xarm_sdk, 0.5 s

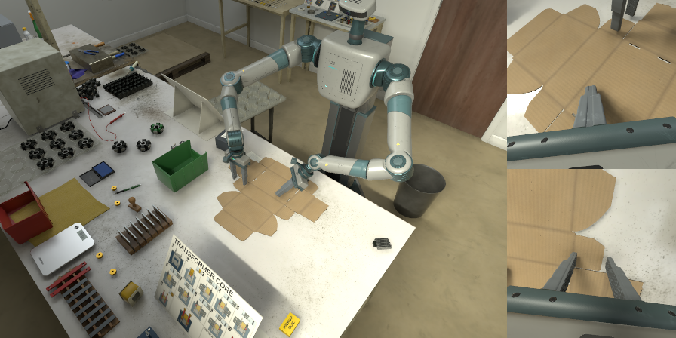R 671 -181 805, 0 7 -100, 0 -100 -7, 60. L 613 25 799, 46 -44 -77, -71 -71 -1, 0. Base. Camera 1481 620 2015, -53 -47 -71, -65 76 -1
right.set_servo_cartesian([670.6, -180.6, 805.0, -176.1, 0.0, 0.1])
right.set_gripper_position(398)
left.set_servo_cartesian([612.9, 25.2, 799.4, -179.2, -39.5, -45.5])
left.set_gripper_position(0)
base.move(0.0, 0.0, 0.0)

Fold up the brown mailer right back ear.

right.set_servo_cartesian([673.9, -175.3, 792.9, -176.1, 0.2, 0.1])
left.set_servo_cartesian([610.3, 25.0, 777.8, -179.8, -37.9, -45.0])
base.move(0.0, -0.1, 0.0)
